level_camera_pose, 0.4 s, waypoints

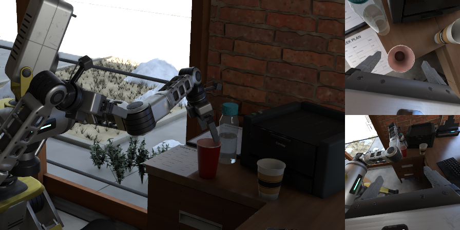R -155 427 1319, 45 45 77, 87 -2 -49, 110. L 146 655 1814, 36 93 11, 29 0 -96, 110. Camera 817, 1 31 95, 100 -3 0
R461607580545545577587498451110 L537664704536593511529500404110

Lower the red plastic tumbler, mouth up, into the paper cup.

L537674704535593510529500404110
